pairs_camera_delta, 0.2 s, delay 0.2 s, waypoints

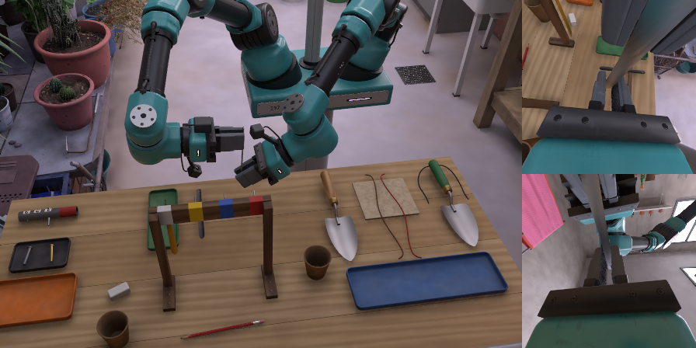R -49 -76 1086, 99 -4 15, -14 -62 77, 11. L -40 6 1154, -85 48 23, -15 -62 77, 13. Camera 1784, -1 -72 -69

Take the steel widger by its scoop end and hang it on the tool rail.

R: position x=+0 y=+0 z=-1 rotation rx=-0.2 ry=-0.4 rz=+0.4 grip=+14 | L: position x=+0 y=+0 z=+0 rotation rx=+0.1 ry=-0.2 rz=-0.4 grip=-13
